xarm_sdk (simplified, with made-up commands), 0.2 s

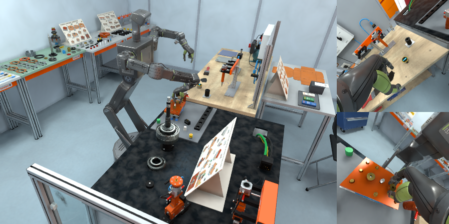R 431 -144 950, 0 -2 -100, -100 -1 0, 16, tips 14 31 124, 24 61 126, 6 62 125, -10 43 56, -22 41 51. L 317 397 1066, 0 0 -100, -99 17 0, 34, tips 15 -13 124, 15 -80 125, 6 -43 74, -10 -40 66, -21 -39 60. Base. Camera 940 -1587 1834, -31 78 -54, 92 39 3
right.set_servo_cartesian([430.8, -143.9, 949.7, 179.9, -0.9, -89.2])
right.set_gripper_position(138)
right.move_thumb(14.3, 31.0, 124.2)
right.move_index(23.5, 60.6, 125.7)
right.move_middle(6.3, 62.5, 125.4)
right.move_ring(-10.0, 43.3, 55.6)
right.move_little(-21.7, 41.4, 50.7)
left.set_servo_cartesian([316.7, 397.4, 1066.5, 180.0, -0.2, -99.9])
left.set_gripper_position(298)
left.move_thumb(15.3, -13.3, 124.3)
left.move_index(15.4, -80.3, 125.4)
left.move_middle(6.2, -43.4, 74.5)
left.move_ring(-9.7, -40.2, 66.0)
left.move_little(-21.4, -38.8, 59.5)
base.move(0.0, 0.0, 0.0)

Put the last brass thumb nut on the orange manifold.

right.set_servo_cartesian([431.3, -143.8, 947.9, 180.0, -0.5, -117.2])
right.set_gripper_position(5)
right.move_thumb(16.3, 52.2, 117.3)
right.move_index(21.2, 48.5, 121.7)
right.move_middle(5.8, 51.2, 121.2)
right.move_ring(-10.2, 43.6, 55.4)
right.move_little(-21.3, 41.4, 50.7)
left.set_servo_cartesian([316.6, 397.6, 1066.5, 180.0, -0.2, -99.9])
left.set_gripper_position(299)
left.move_thumb(15.8, -13.5, 124.3)
left.move_index(16.0, -79.8, 124.8)
left.move_middle(6.2, -43.6, 74.8)
left.move_ring(-9.7, -40.3, 66.3)
left.move_little(-21.2, -38.9, 59.4)
base.move(0.0, 0.1, 0.0)
